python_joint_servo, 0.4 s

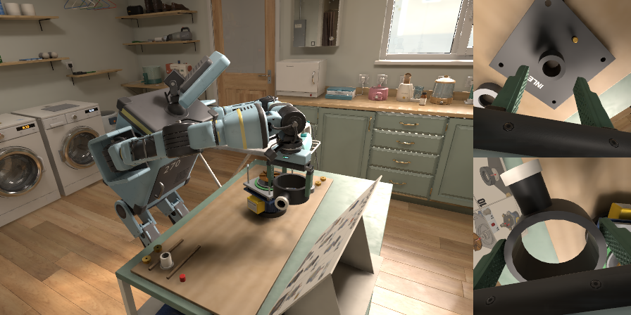R joints 141 8 -105 45 113 -96 -51, 650 -112 199, 0 0 -100, -100 6 0, 109. L joints 128 52 -93 111 95 -92 -90, 485 248 82, 0 1 -100, -51 86 1, 56. Torso joints 361. Base. Camera 931 -845 633, -49 78 -39, 86 52 -5
right.servo_j([2.460, 0.132, -1.830, 0.783, 1.965, -1.683, -0.887])
right.gripper.move(0.109)
left.servo_j([2.233, 0.900, -1.623, 1.931, 1.662, -1.597, -1.576])
left.gripper.move(0.056)
torso.move(0.361)
base.move(0.000, 0.000, 0.000)

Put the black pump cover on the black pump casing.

right.servo_j([2.546, 0.091, -1.774, 0.799, 1.996, -1.770, -1.174])
right.gripper.move(0.095)
left.servo_j([2.235, 0.900, -1.622, 1.932, 1.663, -1.599, -1.575])
